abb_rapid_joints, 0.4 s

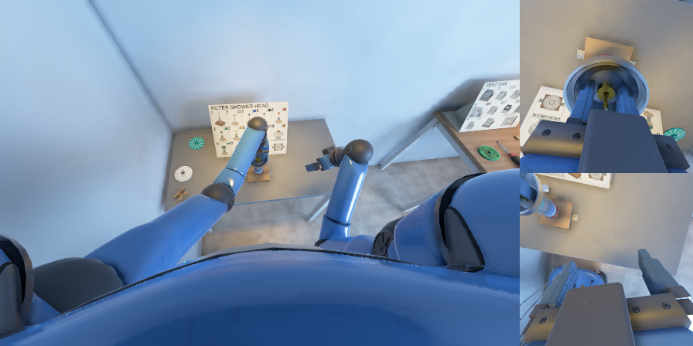R joints 22 1 129 18 -109 -33, 458 -299 275, 41 15 -90, 34 -94 0, 94. L joints -29 38 58 0 -96 -150, 581 -58 167, 0 0 -100, -2 100 0, 36. Torso joints 797. Base. Camera 96 -8 905, 48 -6 -88, -12 -99 0
T_ROB_R: MoveAbsJ [22.2,0.8,129.4,18.2,-109.4,-33.0], vmax, fine, tool0;
T_ROB_R: g_MoveTo 94.0;
T_ROB_L: MoveAbsJ [-28.7,37.7,57.8,-0.1,-95.6,-150.2], vmax, fine, tool0;
T_ROB_L: g_MoveTo 35.7;
Set_torso [797.1];
Set_base [0.0,0.0,0.0];

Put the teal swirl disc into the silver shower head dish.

T_ROB_L: MoveAbsJ [-28.7,37.7,60.3,-0.1,-98.1,-150.3], vmax, fine, tool0;
Set_base [-0.2,0.0,0.0];
